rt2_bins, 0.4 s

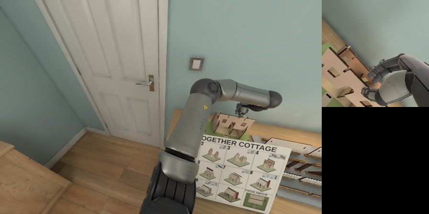R -238 -625 204, 0 0 -100, -3 -100 0, 18, tips 13 24 104, 20 54 105, 5 54 105, -8 34 55. Base. Head -75 40. Camera 71 -85 630, 21 -74 -64, -96 -27 0

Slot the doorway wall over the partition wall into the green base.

0 128 127 117 128 128 128 200 128 129 128 128 126 128 128 126 128 128 128 128 128 128 128 128 128
